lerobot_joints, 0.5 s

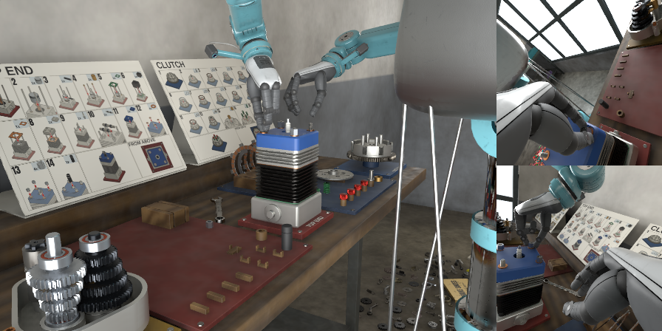R joints 50 4 -28 35 79 -71 -53, 516 -30 210, -32 39 -86, 52 84 19, 21, tips 15 29 125, 21 65 125, 4 65 125. L joints 68 9 -88 45 92 -106 -153, 432 155 203, 0 0 -100, 98 -18 0, 1, tips 15 -35 124, 16 -59 125, 7 -45 63. Torso joints 512. Base. Camera -312 704 340, 80 -55 -23, -57 -82 -1
{"right_j1.pos": 49.7, "right_j2.pos": 3.8, "right_j3.pos": -27.8, "right_j4.pos": 35.4, "right_j5.pos": 79.1, "right_j6.pos": -71.2, "right_j7.pos": -53.3, "right_grip.pos": 22, "right_thumb_x.pos": 15.0, "right_thumb_y.pos": 28.7, "right_thumb_z.pos": 124.6, "right_index_x.pos": 20.8, "right_index_y.pos": 64.7, "right_index_z.pos": 125.0, "right_middle_x.pos": 4.2, "right_middle_y.pos": 64.6, "right_middle_z.pos": 125.0, "left_j1.pos": 68.2, "left_j2.pos": 9.3, "left_j3.pos": -88.4, "left_j4.pos": 45.1, "left_j5.pos": 91.8, "left_j6.pos": -105.8, "left_j7.pos": -153.2, "left_grip.pos": 1, "left_thumb_x.pos": 15.5, "left_thumb_y.pos": -35.3, "left_thumb_z.pos": 124.2, "left_index_x.pos": 16.1, "left_index_y.pos": -58.7, "left_index_z.pos": 124.7, "left_middle_x.pos": 6.9, "left_middle_y.pos": -44.5, "left_middle_z.pos": 63.1, "t1.pos": 512.3, "forward.pos": 0.0, "left.pos": 0.0, "turn_left.pos": 0.0}

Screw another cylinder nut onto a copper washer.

{"right_j1.pos": 49.6, "right_j2.pos": 3.8, "right_j3.pos": -27.8, "right_j4.pos": 35.7, "right_j5.pos": 79.1, "right_j6.pos": -71.3, "right_j7.pos": -53.2, "right_grip.pos": 22, "right_thumb_x.pos": 15.5, "right_thumb_y.pos": 29.3, "right_thumb_z.pos": 124.3, "right_index_x.pos": 20.8, "right_index_y.pos": 64.7, "right_index_z.pos": 124.9, "right_middle_x.pos": 4.2, "right_middle_y.pos": 64.8, "right_middle_z.pos": 125.1, "left_j1.pos": 63.2, "left_j2.pos": 21.4, "left_j3.pos": -77.7, "left_j4.pos": 54.4, "left_j5.pos": 101.1, "left_j6.pos": -92.9, "left_j7.pos": -117.8, "left_grip.pos": 9, "left_thumb_x.pos": 15.8, "left_thumb_y.pos": -29.0, "left_thumb_z.pos": 124.5, "left_index_x.pos": 15.8, "left_index_y.pos": -64.0, "left_index_z.pos": 124.8, "left_middle_x.pos": 6.8, "left_middle_y.pos": -44.1, "left_middle_z.pos": 63.7, "t1.pos": 512.2, "forward.pos": 0.0, "left.pos": 0.0, "turn_left.pos": 0.0}
